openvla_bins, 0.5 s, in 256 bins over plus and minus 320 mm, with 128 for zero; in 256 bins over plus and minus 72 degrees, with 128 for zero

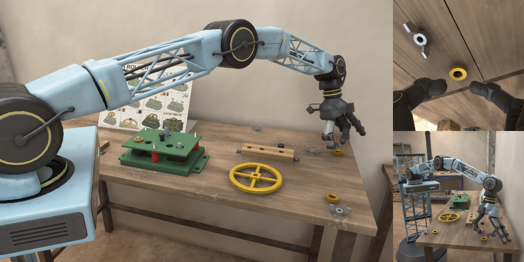R 516 52 1039, 21 96 16, 76 -27 59, 36, tips 0 -31 158, 30 124 157, 0 28 160, -30 124 157. Base. Camera 510, -1 -92 -40

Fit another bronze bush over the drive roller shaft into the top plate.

127 133 131 128 128 128 60 128 128 128 128 128 128 128 128 128 128 128 128 128 128 128
